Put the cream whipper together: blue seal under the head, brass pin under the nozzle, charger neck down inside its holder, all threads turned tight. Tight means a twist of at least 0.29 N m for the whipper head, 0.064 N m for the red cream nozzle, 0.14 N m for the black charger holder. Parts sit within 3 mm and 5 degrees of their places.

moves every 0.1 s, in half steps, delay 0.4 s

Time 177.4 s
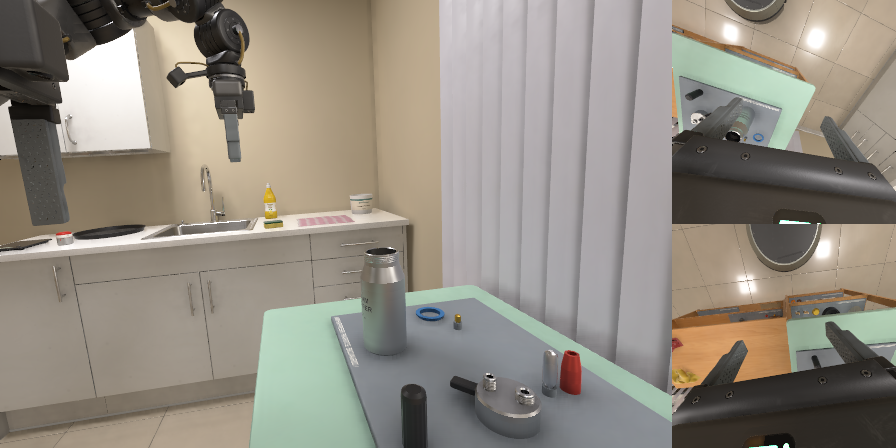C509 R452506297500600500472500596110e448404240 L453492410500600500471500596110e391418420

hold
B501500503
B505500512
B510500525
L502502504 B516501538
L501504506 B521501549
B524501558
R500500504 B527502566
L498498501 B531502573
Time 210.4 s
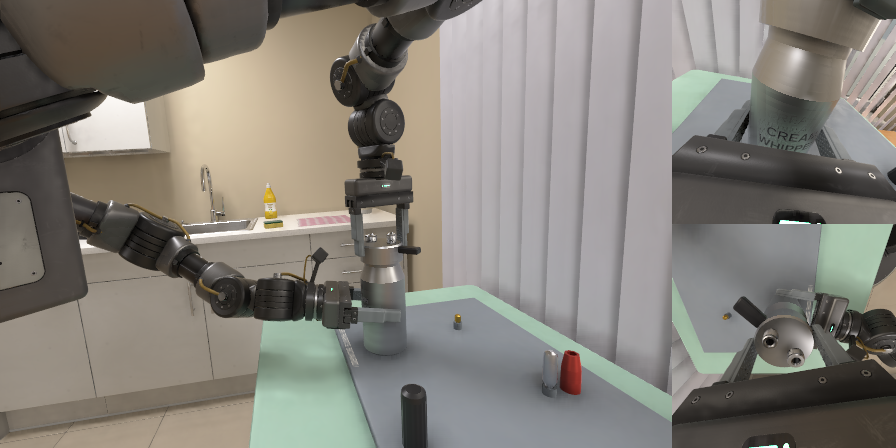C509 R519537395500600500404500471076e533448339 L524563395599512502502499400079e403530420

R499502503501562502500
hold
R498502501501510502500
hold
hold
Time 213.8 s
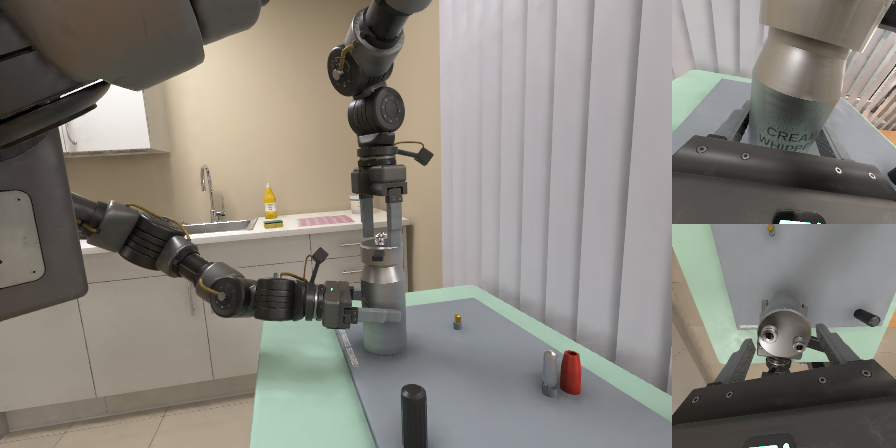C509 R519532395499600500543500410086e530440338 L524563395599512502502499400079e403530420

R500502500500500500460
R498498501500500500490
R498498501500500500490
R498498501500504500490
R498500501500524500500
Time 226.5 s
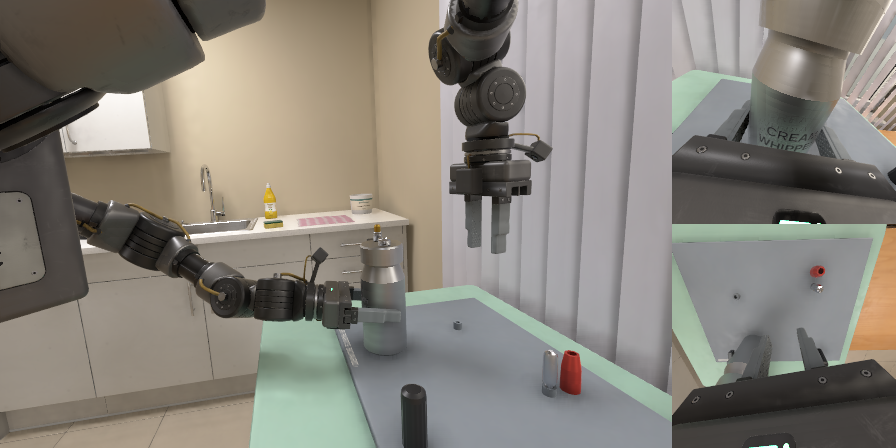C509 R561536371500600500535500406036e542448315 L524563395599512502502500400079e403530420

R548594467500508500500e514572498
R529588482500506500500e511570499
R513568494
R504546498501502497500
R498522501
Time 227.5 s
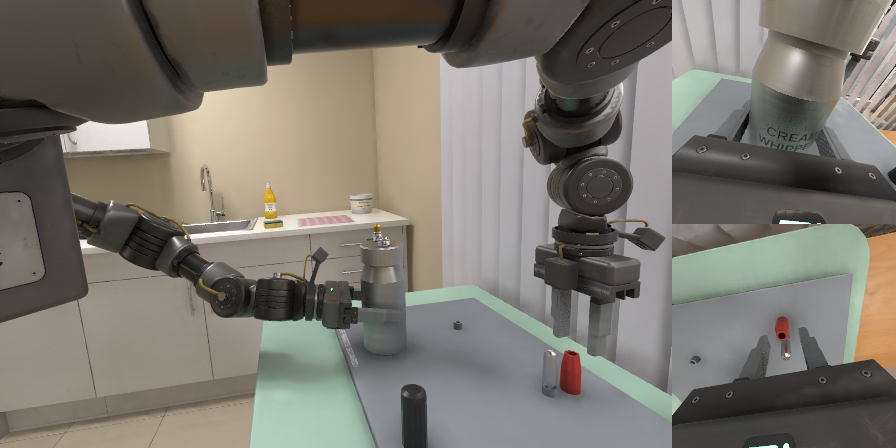C509 R581564358501600500523500403041e547471312 L524563395599513502502500400079e403530420

R496516502
R493536503
R493552503
R495552503499500503500e503542512
R498544501
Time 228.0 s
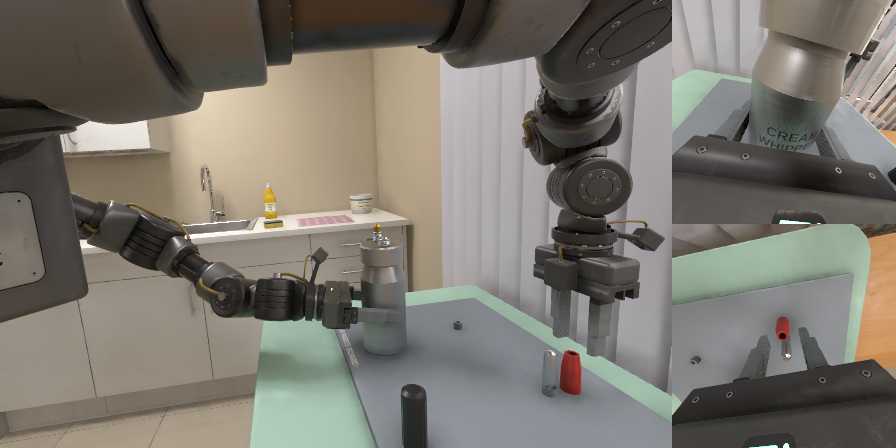C509 R581565358501600500523500403041e547472312 L524563395599513502502500400079e403530420

R498534501
R500518500
hold
R500500500
R498500501500500500460
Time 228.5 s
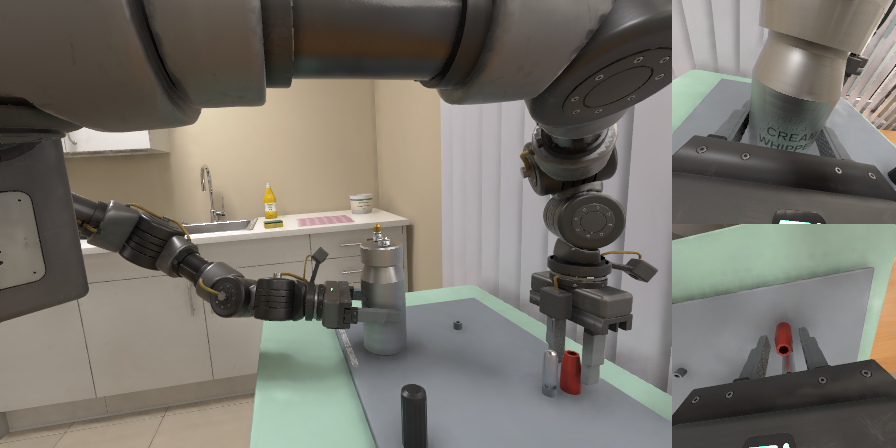C509 R580576358499600500523500403041e547479314 L524563395599513502502500400079e403530420

hold
hold
hold
hold
hold
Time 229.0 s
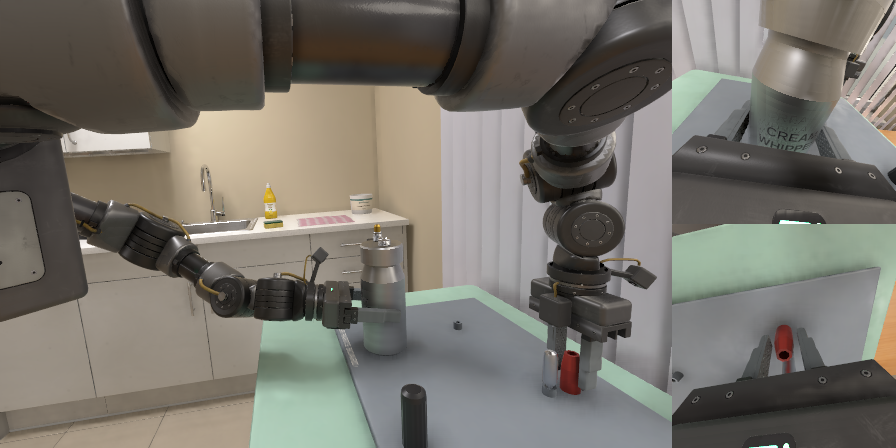C509 R580577358499600500523500403029e547480315 L524563395599513502502500400079e403530420

R500478500500496500500
R498454501500488500500
R492420506502466499500
R482400513500440500500
R468390521500416500500
R455392532498400501500
R442406540497392499500
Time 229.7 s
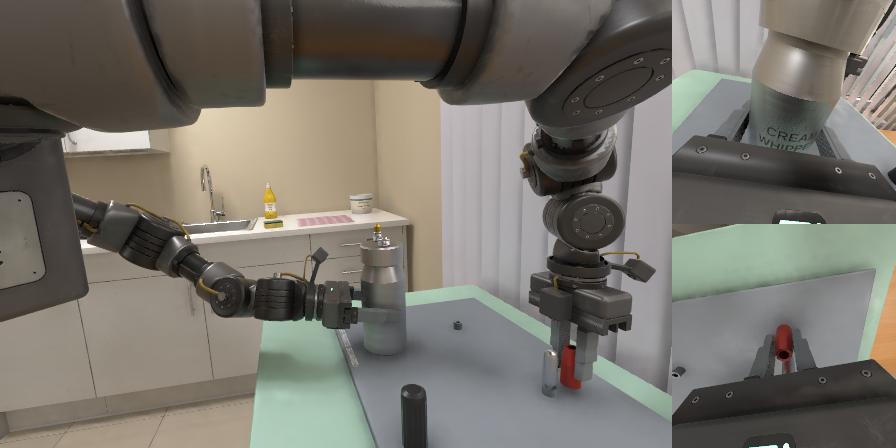C509 R580572358500600500528500404024e547476312 L524563395599513502502500400079e403530420

R433420546497388499500e483432517
R428434549498386501500e482440524
R427442552499386503500e480444529
R427448552499388503500e479452532
R427450552500388500500e477452535
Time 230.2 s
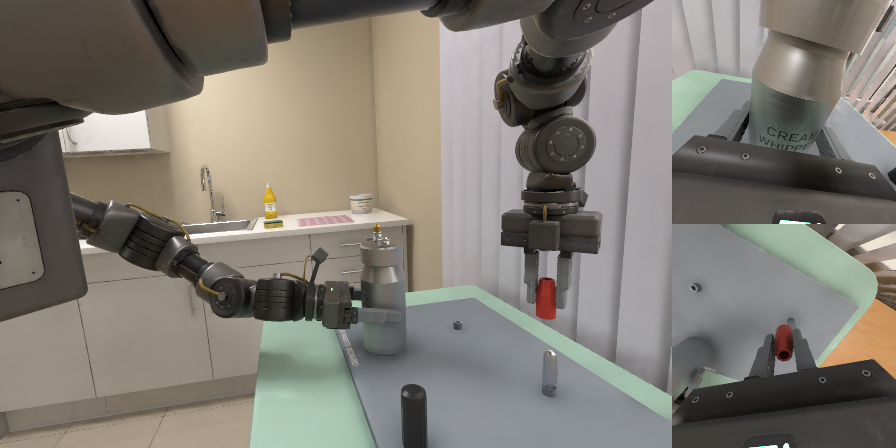C509 R572549364501600500581500441024e546462312 L524563395599512502502500400079e403530420

R425448552500386500500e473450537
R423448553500386500500
R421446554498388501500
R418444556498388501500
R413442560499392503500
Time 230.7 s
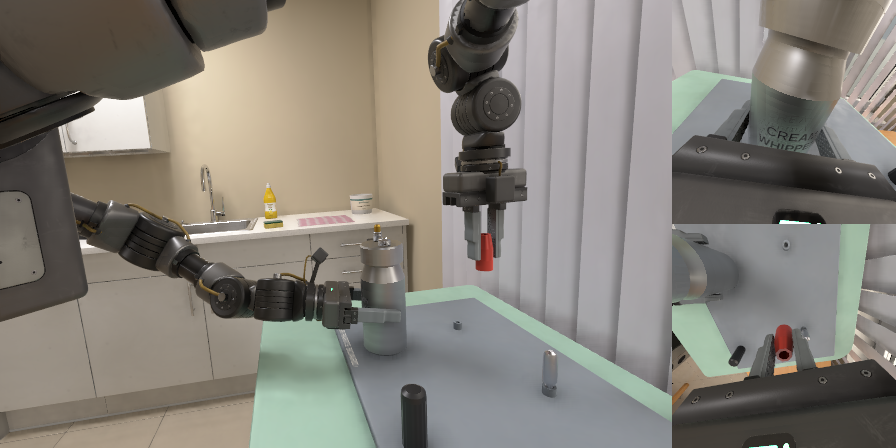C509 R554535376501600500595499532024e541449318 L524563395599512502502500400079e403530420

R409442564501396502500
R411456561500412500500
R421472554500432500500e452466553
R446498536498460501500
R472516520
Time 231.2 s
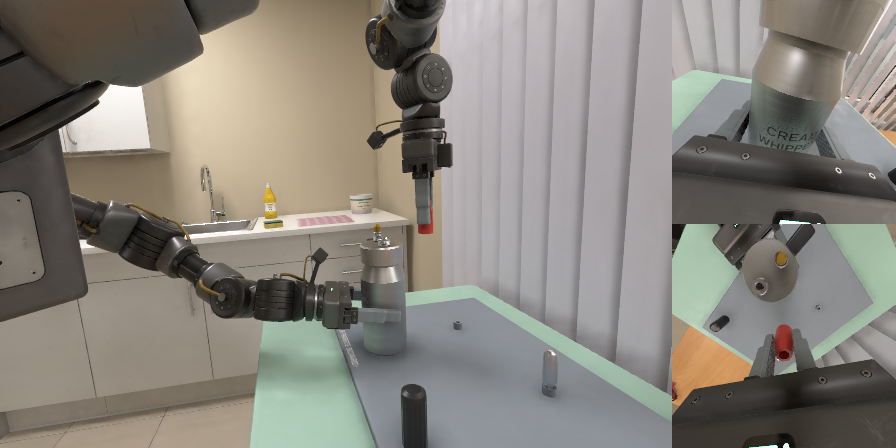C509 R535522389501600500530500595024e533437329 L524563395599512502502500400079e403530419

R492518506501496502500
hold
hold
hold
hold
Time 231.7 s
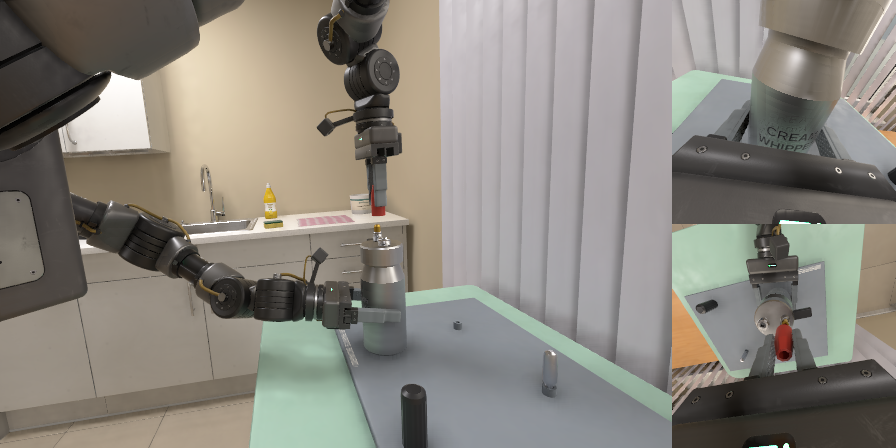C509 R518517400501600500481500598024e523431340 L524563395599512502502500400079e403530419

R498504501
R496506500
R496510500
R498510501
R500512500
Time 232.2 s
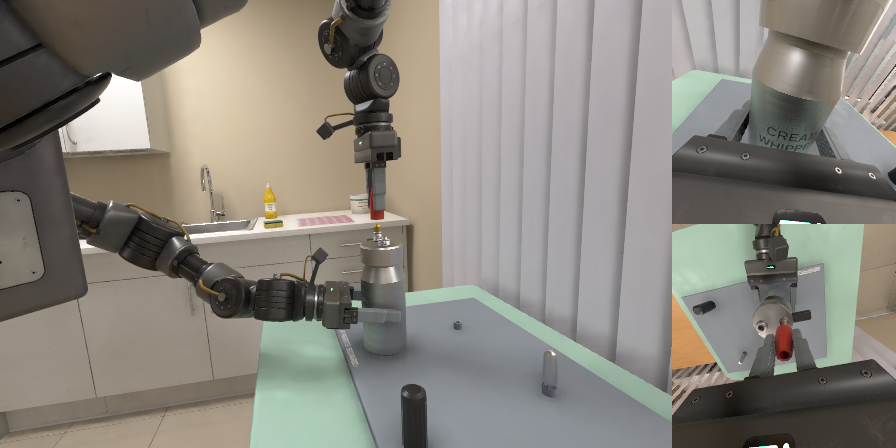C509 R518518400500600500481500598024e524431340 L524563395599512502502500400079e403530419

R500510500
R499510498
R500510500
R500512500
R500512500
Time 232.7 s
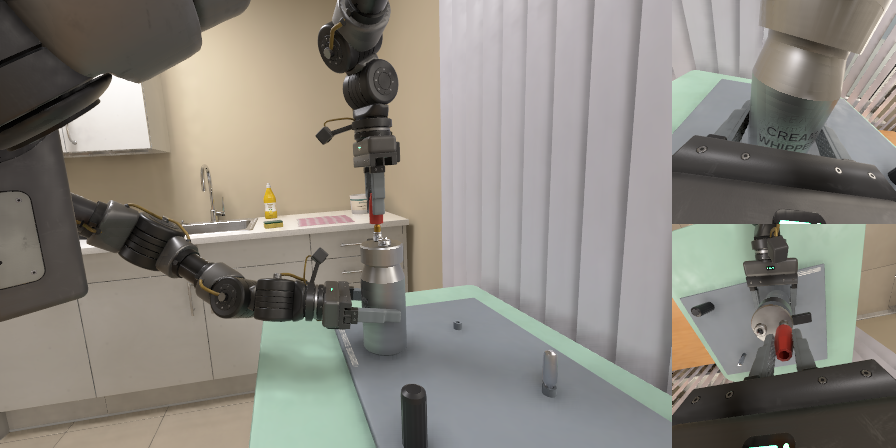C509 R518520400500600500481500598024e524433340 L524563395599512502502500400079e403530419

R500512500
R498510501
R498510501
R498510501
R500510500
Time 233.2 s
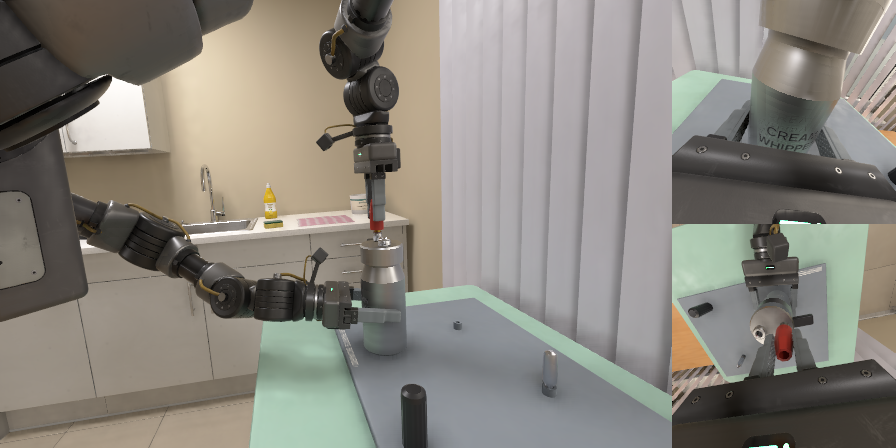C509 R518523400500600500481500598024e525434341 L524563395599512502502500400079e403530419

R500512500
R500512500
R500512500
R500508500
hold
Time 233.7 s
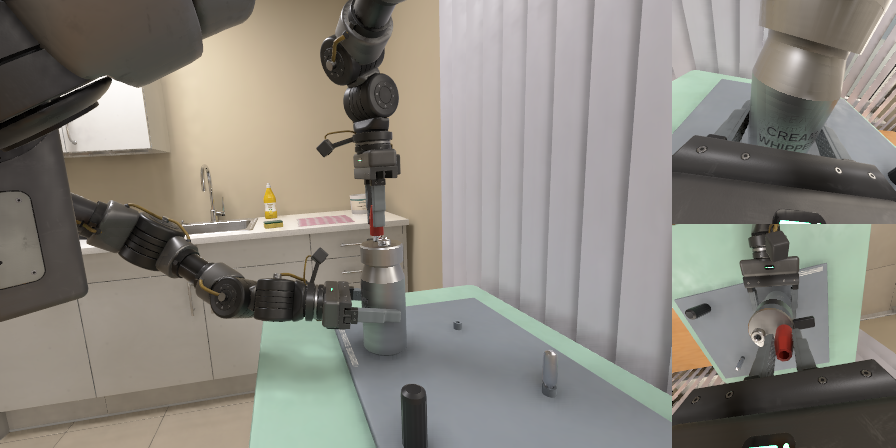C509 R518526400500600500481500598024e526436341 L524563395599512502502500400079e403530419

hold
R500504500500514500500
R500504500500538500500
R498502501500568500500
R498502501500592500500
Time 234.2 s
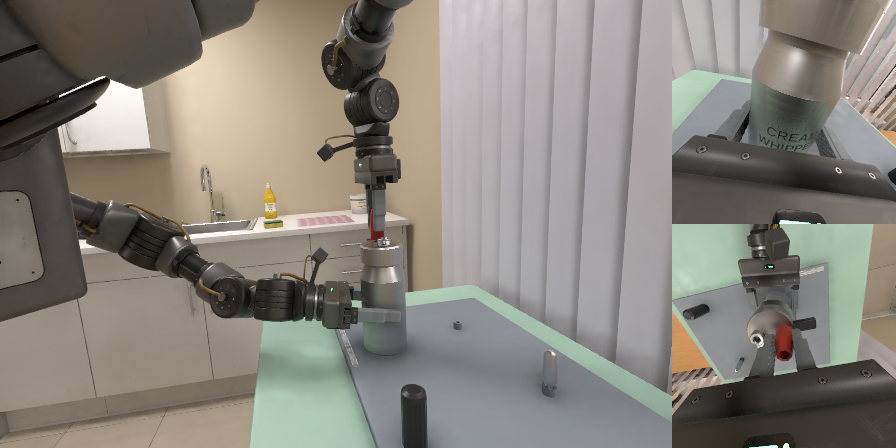C509 R518527400500600500481500598024e526437342 L524563395599512502502500400079e403530419

R498502501500606500500
R500500500500612500500
R500500500500616500500
R497502499500616500500
R497502499500612500500
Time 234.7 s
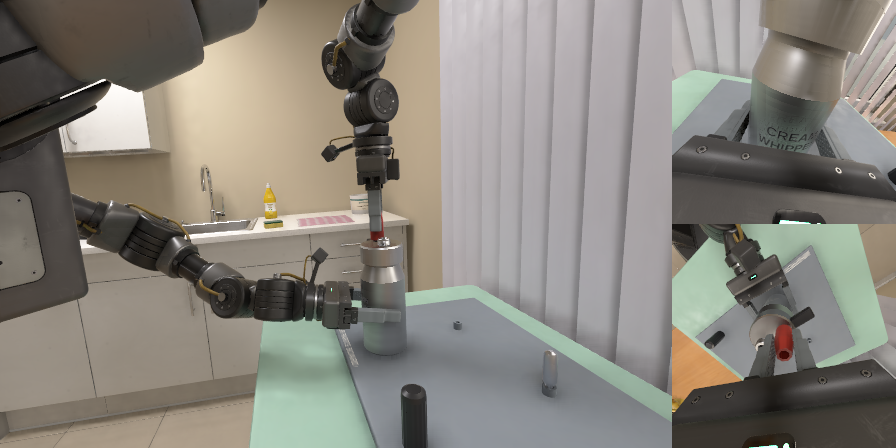C509 R518527400500600500536500593024e528440342 L524563395599512502502499400079e403530420

R497502499500612500500
R500502500500614500500
R500500500500616500500
R498500501500614500500
R497502499500614500500
